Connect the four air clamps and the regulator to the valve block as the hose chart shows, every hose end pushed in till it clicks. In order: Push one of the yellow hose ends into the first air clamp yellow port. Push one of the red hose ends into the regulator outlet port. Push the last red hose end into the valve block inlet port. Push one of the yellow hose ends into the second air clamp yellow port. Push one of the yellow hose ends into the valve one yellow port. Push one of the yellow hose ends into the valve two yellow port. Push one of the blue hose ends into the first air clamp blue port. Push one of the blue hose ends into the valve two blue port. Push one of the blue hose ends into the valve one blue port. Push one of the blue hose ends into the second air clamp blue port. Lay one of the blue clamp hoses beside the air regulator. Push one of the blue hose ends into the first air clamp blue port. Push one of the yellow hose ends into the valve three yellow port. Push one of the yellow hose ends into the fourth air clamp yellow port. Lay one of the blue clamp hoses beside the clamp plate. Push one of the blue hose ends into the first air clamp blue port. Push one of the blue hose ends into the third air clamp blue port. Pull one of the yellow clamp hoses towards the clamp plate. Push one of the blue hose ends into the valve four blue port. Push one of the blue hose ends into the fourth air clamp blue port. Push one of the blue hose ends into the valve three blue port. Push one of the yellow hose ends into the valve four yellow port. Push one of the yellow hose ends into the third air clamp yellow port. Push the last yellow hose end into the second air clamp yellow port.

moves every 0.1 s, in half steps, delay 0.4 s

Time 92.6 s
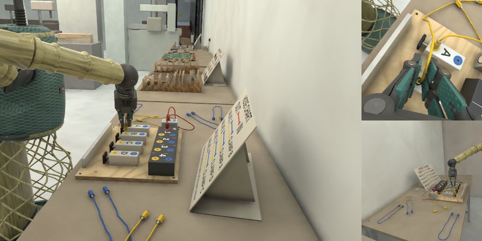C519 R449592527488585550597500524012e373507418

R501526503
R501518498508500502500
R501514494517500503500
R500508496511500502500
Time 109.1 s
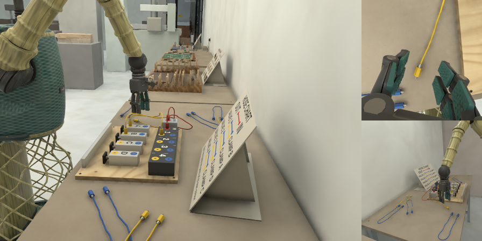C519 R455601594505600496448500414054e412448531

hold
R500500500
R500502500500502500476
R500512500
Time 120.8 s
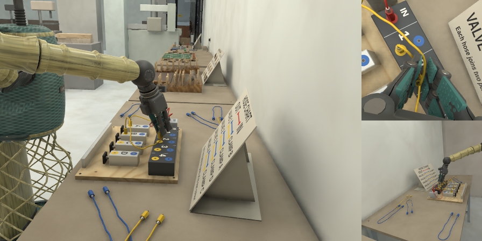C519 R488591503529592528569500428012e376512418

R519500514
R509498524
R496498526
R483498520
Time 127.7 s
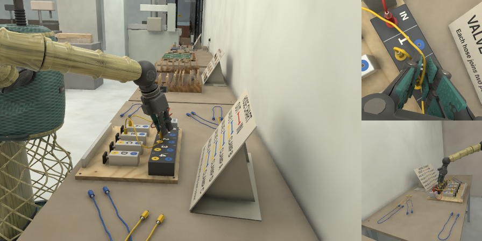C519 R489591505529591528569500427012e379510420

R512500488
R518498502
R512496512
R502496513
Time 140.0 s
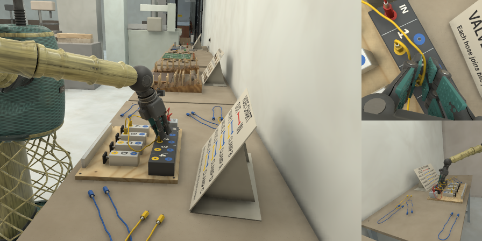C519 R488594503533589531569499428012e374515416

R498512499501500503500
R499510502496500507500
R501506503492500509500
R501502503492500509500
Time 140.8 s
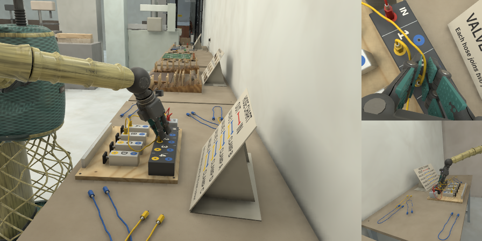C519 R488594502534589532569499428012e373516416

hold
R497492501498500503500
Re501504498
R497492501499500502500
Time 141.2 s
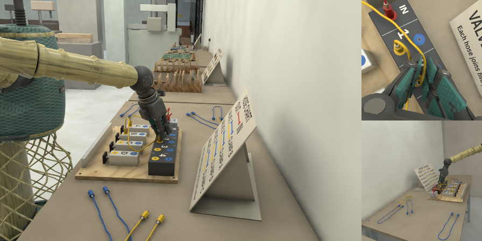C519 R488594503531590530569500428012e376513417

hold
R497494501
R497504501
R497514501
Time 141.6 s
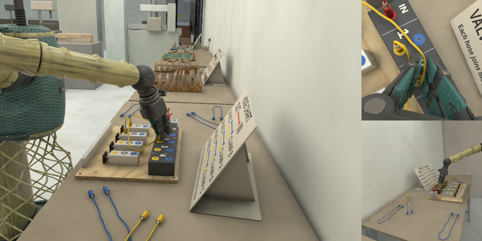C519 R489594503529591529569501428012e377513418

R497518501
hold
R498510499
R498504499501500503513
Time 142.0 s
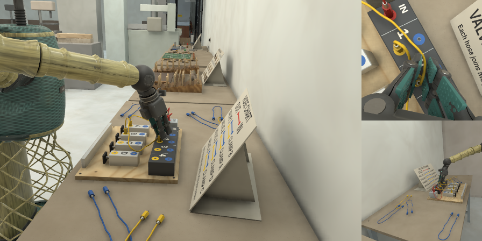C519 R488594503530591529569500428012e377513418

R497502501
R497502501
hold
R500496500500500500505
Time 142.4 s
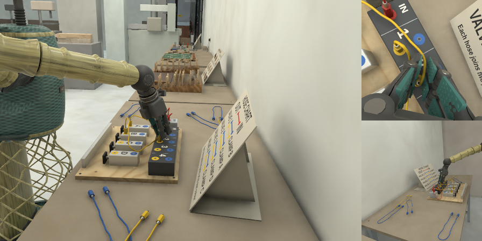C519 R488594503530591528569500428012e377513418

R495482497
R486466492
R473444491498502499500
R460430497497506501500
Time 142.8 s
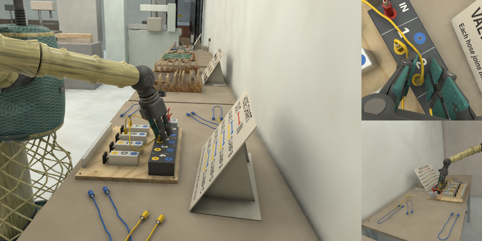C519 R488594503529591528569501428025e377513418

R443438536497518505500e477480500
R433456579495528509500e508450521
R441470607491534511500e542414547
R455476620491538511500e566398568
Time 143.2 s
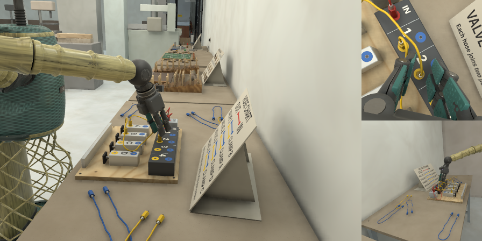C519 R484585501530591528568500427030e369513415

R470486625493540512500e585404583
R483494621497540512500e592406599
R496498617498540511500e594408614
R502500619498540511500e593416625
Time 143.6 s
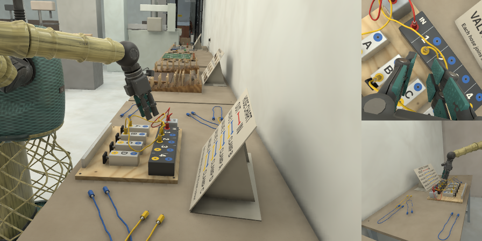C519 R473577514529594519554500416030e372503420

R508500622500542512500e589428630
R515500622501544510500e585442634
R525502621501544510500e580456638
R534502621503544511500e575468638
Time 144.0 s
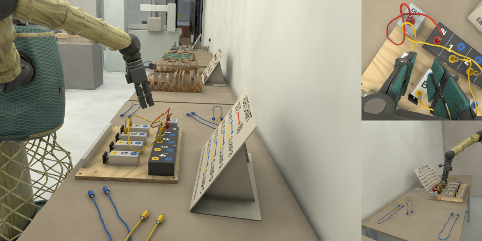C519 R469575543525597505523500403030e396477448

R544500620504546509500e568480633
R550500617503546507500e563492630
R560502612504546505500e559504623
R571500607504544505500e555514618
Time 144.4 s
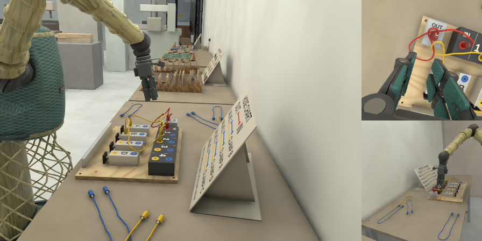C519 R472575566518598498494500400030e410468470

R576500603504544505500e549522615
R579500600505544503500e544526612
R580506596504542500500e543534606
R580516588504540500500e542544601
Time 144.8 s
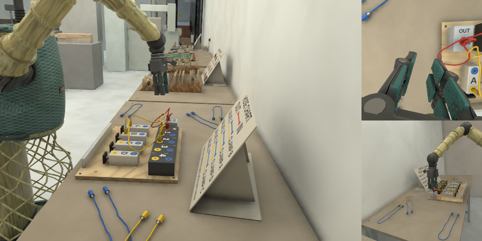C519 R482576591511599495460500408030e424466499

R574532574504536500500e539552590
R568550553503528499500e538556572
R561564535501522498524e534558556
R554570523501516498500e531558545
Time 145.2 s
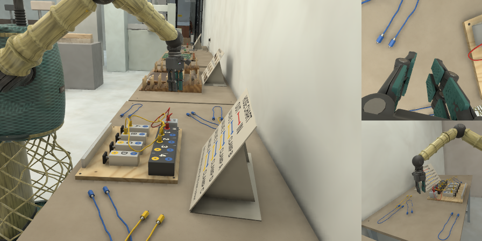C519 R499576613506600494433499426030e434472524

R548570518501514498500e526556537
R546568514502512497500e524554533
R540558511502510497500e520548529
R528540508501508498500e515536518
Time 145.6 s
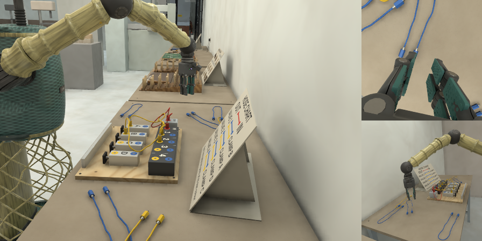C519 R513586626503600494418499443035e443484541

R518520502
hold
hold
R498500499
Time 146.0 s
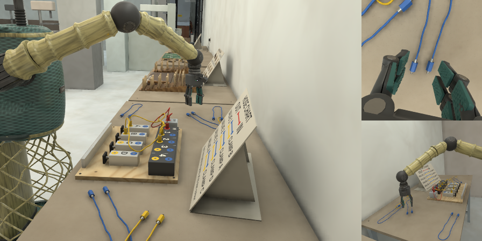C519 R523601630503600495413500451054e449498550

hold
hold
hold
R501500498
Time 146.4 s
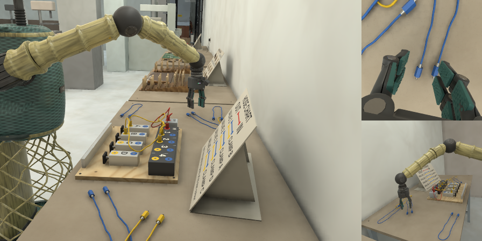C519 R524603630503600495412500452054e449499550

hold
hold
hold
R498510499500500500476
R501524498
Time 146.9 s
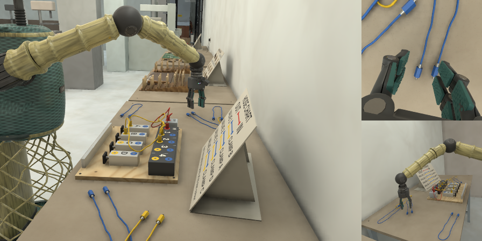C519 R524603630503600495412500452054e449499550

R501536498
R501540498
R500534500
R500524500
R500516500e504512498
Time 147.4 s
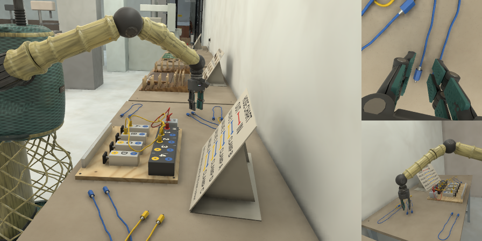C519 R525607630503600495412500452030e449500551

R498512499e505510496
hold
hold
hold
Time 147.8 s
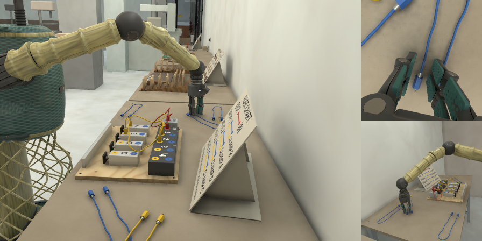C519 R525613630503600495412500452030e451503552

R500502500500500500477
hold
hold
hold
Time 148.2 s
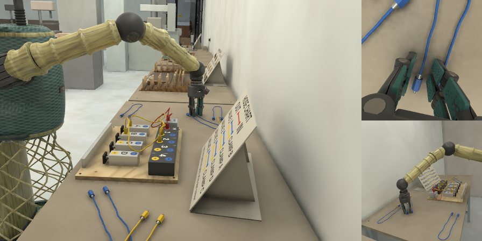C519 R525614630503600495412500452030e451504551

hold
hold
hold
hold
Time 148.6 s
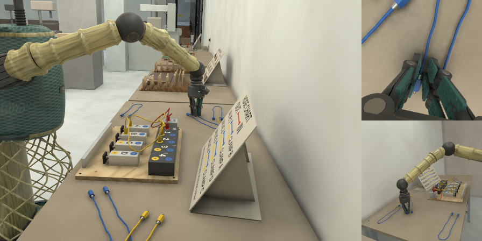C519 R525614629503600495412500452013e451504551

R500486500500498500500
R496470495498492499500
R482450475498472499500
R467440454498448499500e485448432
R459444440495434497500e481446416
R456460438494430494500e478448416
R454472441494428491500e475450419
R451480442492428486500e472454419
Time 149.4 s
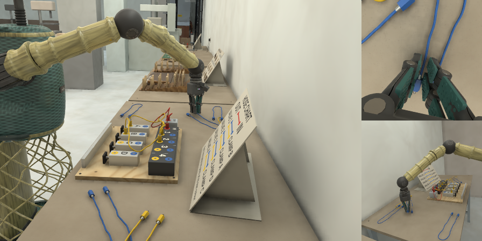C519 R523609627504600494417500444013e450499548

R449486441493430484500e470458416
R450490439496430484500e466462409
R449494441499430483500e464470401
R447496442502430482500e462482393
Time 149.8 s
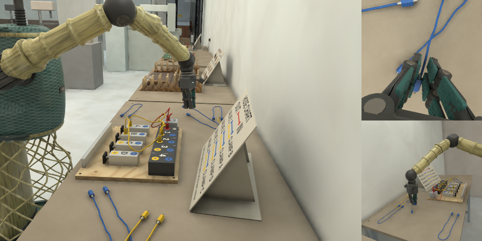C519 R514600615513599495455501411013e445487530

R446496439504432482500e459492379
R446498439507432481500e458508366
R445498436510430483500
R445498436511430486500
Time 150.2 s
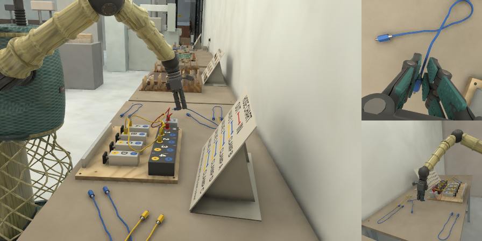C519 R503598602527596502507500400013e438479511

R449498441512438488500e445538368
R453500443512444491500e447552376
R452502440513448494500e442560380
R447506430513454494500e432550388
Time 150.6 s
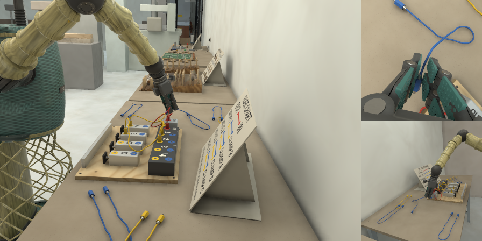C519 R491597588535591523556500417013e428480483

R447508425509464496500e430534408
R455510432504482500500e438520432
R466508444e450516448
R479500454
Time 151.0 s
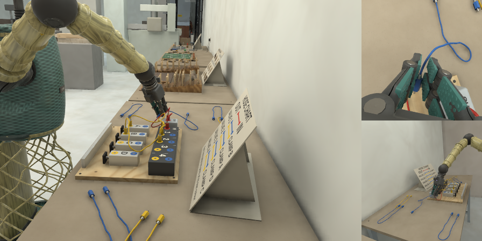C519 R480597575527585545586500449013e416490456

R486490461
R489482468
R491482469
R493486477496500502500
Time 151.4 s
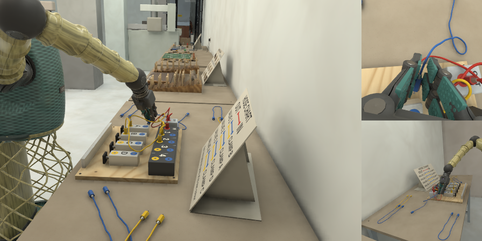C519 R470599561521582553593500464013e402496439

R498486487
R501478494
R502468492496508500500
R503464483497522501500
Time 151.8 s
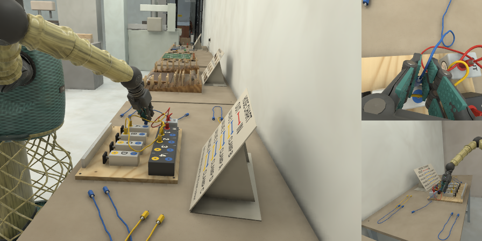C519 R467595554521582554593500463013e394499432

R505472480499528502500e470464503
R506492483500522500500e482478503
R503508488500512500500e493490503
Re499496502
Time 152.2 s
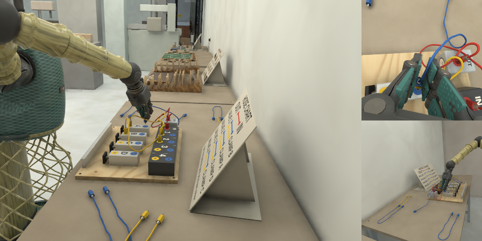C519 R467591552522583552592500462012e391497431

hold
hold
hold
hold
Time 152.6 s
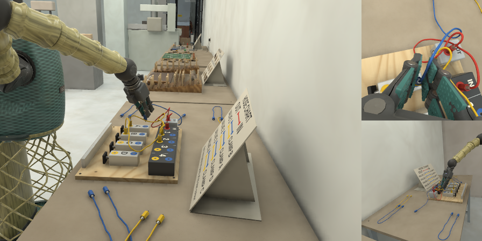C519 R468589548529583548586500448012e387492431

R500508500493500503500
R499516497490500505500
R500518500492500505500
R498516499496500502500
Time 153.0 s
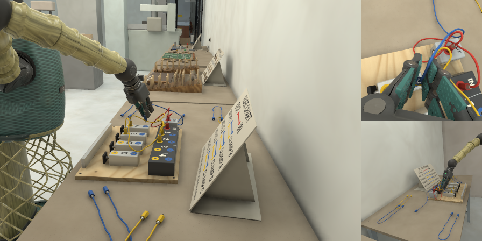C519 R468589548529583548585500448012e387492432

R498514499497500501500
R500514500
R501516503497500501500
R501522503495500504500
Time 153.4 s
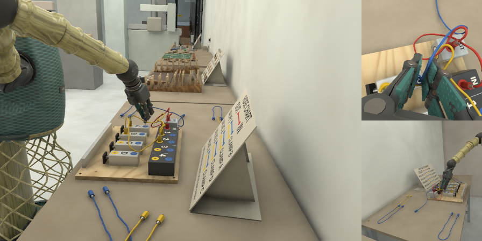C519 R468591548527586544585500448012e389489434

R501524503494500506500e521498515
R499526502e518504509
R497522498507500497500e498520487
R495514492514500492500e481532470
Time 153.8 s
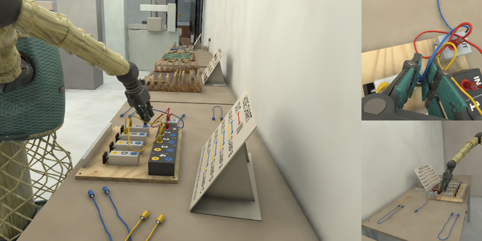C519 R468594548527586543585500448012e391488436

R496510495509500496500e487524478
R498504499498500503500
R499500502
R499496502495500504500
